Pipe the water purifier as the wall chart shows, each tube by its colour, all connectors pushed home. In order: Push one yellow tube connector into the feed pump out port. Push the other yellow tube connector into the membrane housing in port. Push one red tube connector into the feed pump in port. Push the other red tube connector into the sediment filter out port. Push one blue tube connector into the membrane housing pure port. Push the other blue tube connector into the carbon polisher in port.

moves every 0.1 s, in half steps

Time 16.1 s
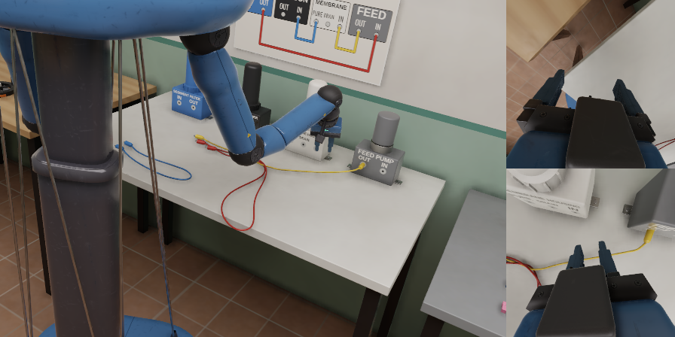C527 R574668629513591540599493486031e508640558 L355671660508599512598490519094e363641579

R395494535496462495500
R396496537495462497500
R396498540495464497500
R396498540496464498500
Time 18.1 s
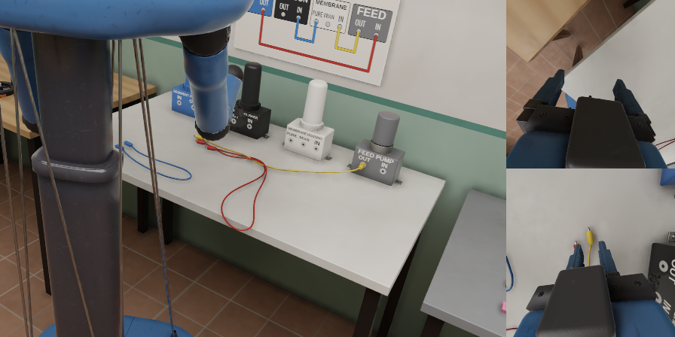C527 R472678668465593514538500592031e483635581 L355672660508599512598490519094e363641579

hold
hold
hold
hold
R497510503
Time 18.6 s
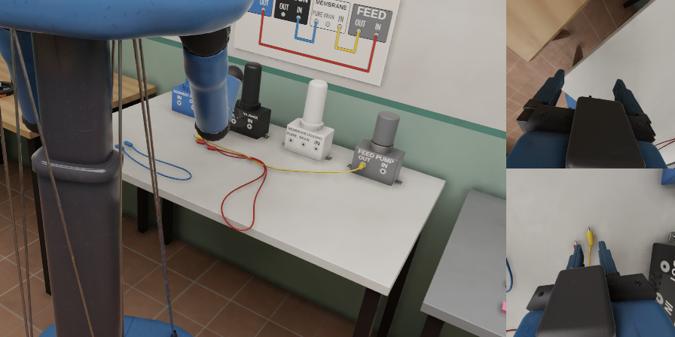C527 R472679668465593515539500592031e483635581 L355671660508599512598490519094e363641579

R491522505
R485534504
R484540505
R487532506
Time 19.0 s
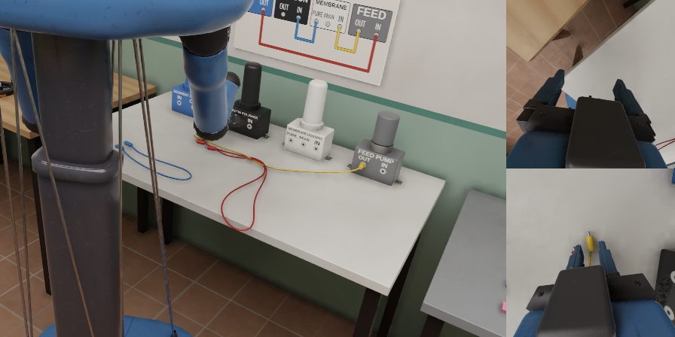C527 R470686670465593515539500592031e482635581 L355671660508599512598490519094e363641579

R493518503
R497508500
hold
R500500500
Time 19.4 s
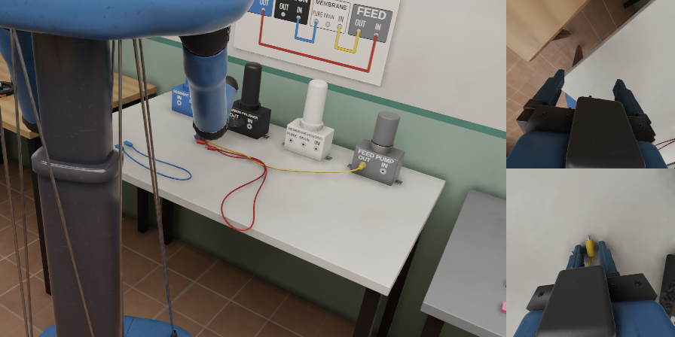C527 R468688670465593515539500592031e481634582 L355671660508599512598490519094e363641579

hold
R500500500500502500469
hold
hold
R500498500
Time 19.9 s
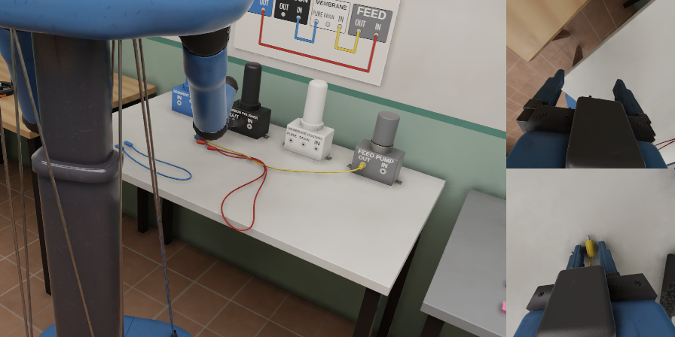C527 R468688670465593515539500592031e481635582 L355671660508599512598490519094e363641579

hold
hold
hold
hold
R502482499
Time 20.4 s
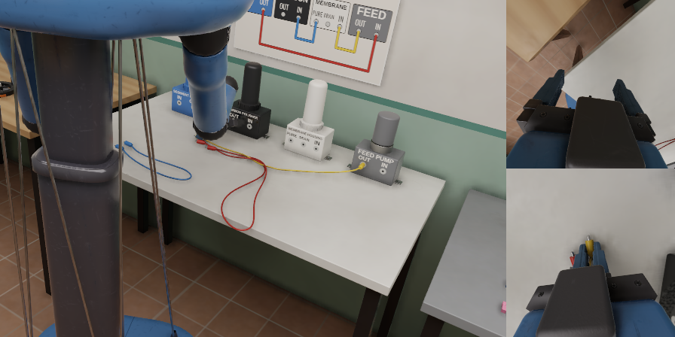C527 R468688670465593515539500592014e481635582 L355671660508599512598490519094e363641579

R507464497500502500500
R528446487500516497500
R551436480502532493500
R570444469501542492500
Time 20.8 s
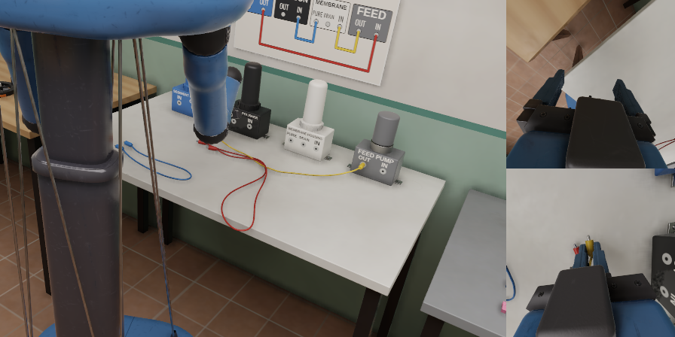C527 R474677668470593520551498586014e482637578 L355672660508599512598490519094e363641579

R584460461501546492500
R587476456502548493500
R589486454502548496500
R591490453503546497500
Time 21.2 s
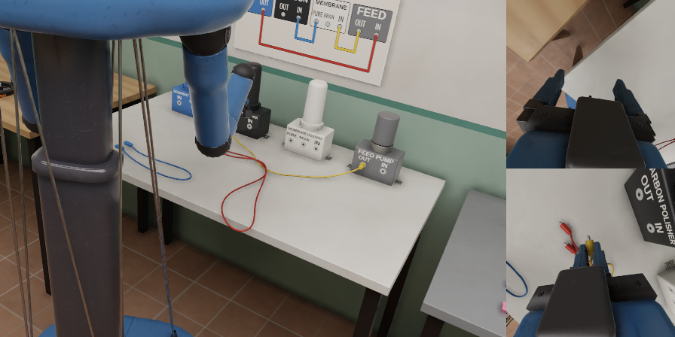C527 R493671659483594530578494563014e485642567 L355671660508599512598490519094e363641579

R591492453503546497500
R591496453502546499500
R591498453503546500500
R591500453503546500500
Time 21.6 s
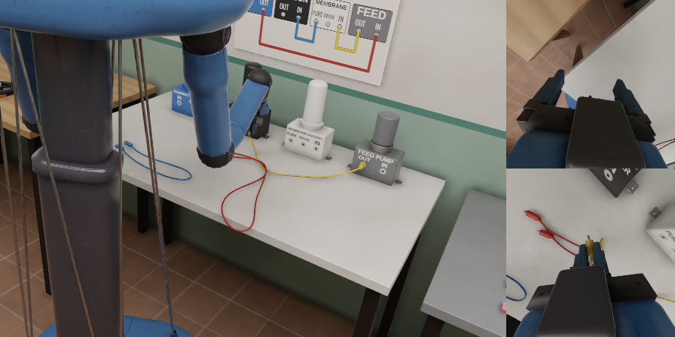C527 R514670648495593536594492532014e487644558 L355671660508599512598489519094e363641579

R590502456501546502500
R590506456503546503500
R591506457503544503500
R594508461503544503500
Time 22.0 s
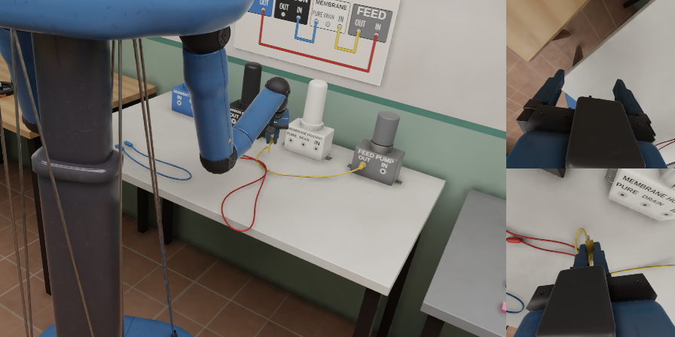C527 R534671638506592538600495498014e490645553 L355671660508599512598490519094e363641579

R596512466501546504500
R596518479501546504500
R595524493501544504500
R581528515501540504500
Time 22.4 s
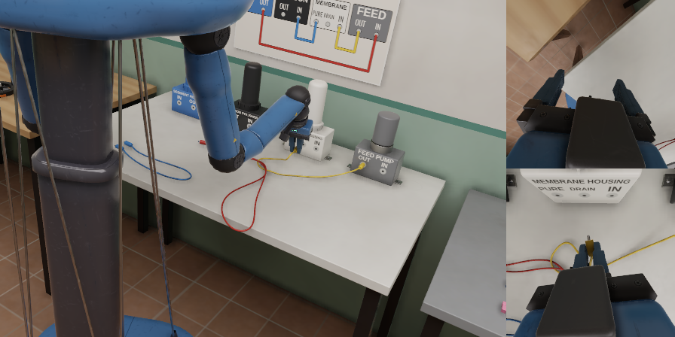C527 R552674633514592536595498467014e496644555 L355671660508599513598490519094e363641579

R564526536501532502500
R540516537500518500500
R518506529500506500500
R505502516
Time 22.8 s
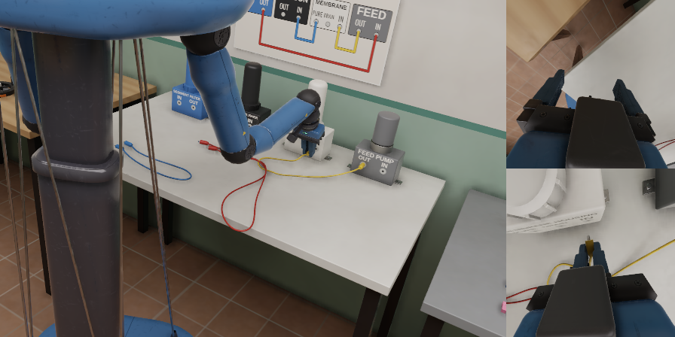C527 R565679640519593533586500449014e502640562 L355672660508599512598490519094e363641579

hold
hold
hold
R509500505
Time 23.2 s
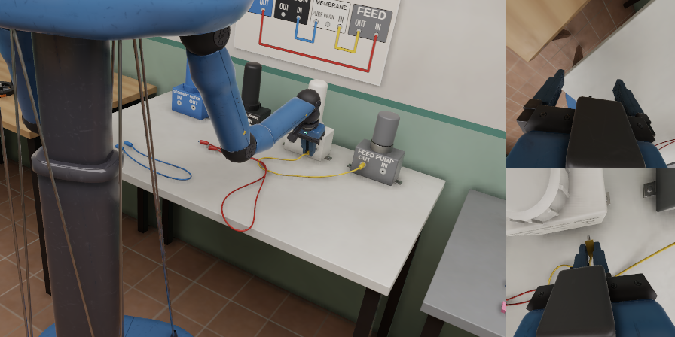C527 R565679641519592533586500450014e502640562 L355671660508599512598490519094e363641579

R519500511
R518500513
R513500516
R509500518
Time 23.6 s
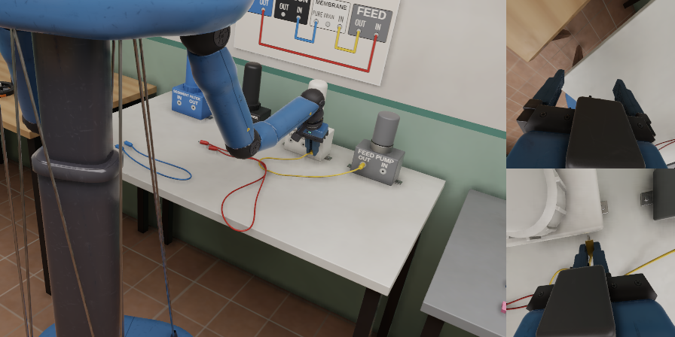C527 R569679644519593533586500450014e505638565 L355671660508599512598490519094e363641579

R508498517
R510498515
R511498517
R512498518
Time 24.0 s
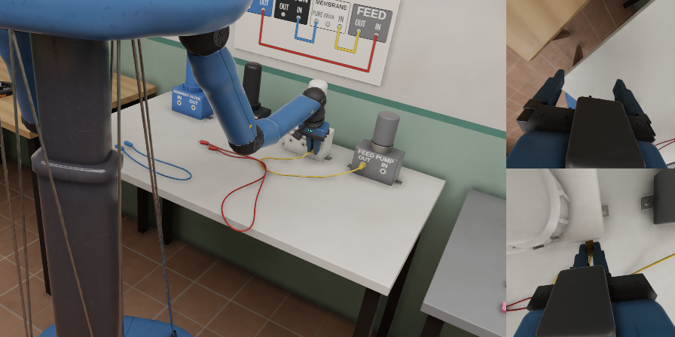C527 R569679645518593532586500450014e507636568 L355671660508599513598489519094e363641579

R513498520
hold
R508498514
hold
hold
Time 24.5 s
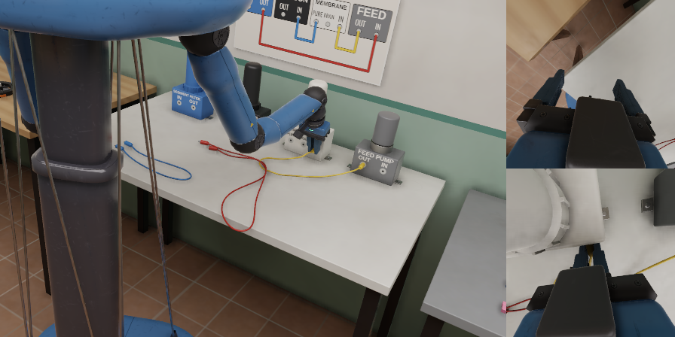C527 R570679646518593531586500450014e508636569 L355671660508599513598489519094e363641579

R504500505
R499500496
R498500494
hold
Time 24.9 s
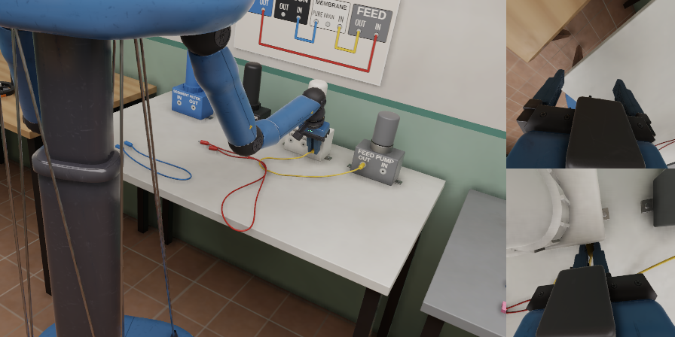C527 R570679646519592533586500450014e506637567 L355672661508599512598490519094e363641579

hold
R499498498500500500517
hold
R499498498
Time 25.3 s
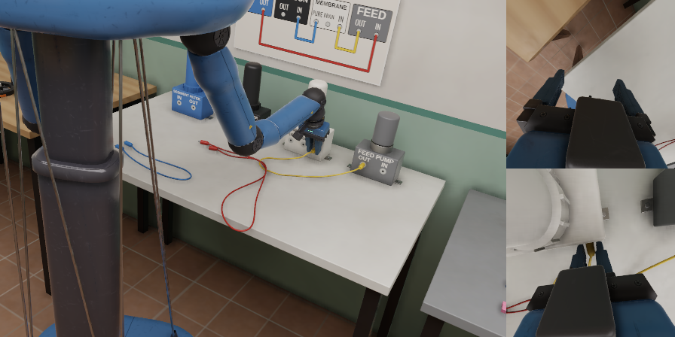C527 R570679646519592533586500450029e506637567 L355671660508599512598490519094e363641579

R500498500
R501500502
R501498502
R497484497
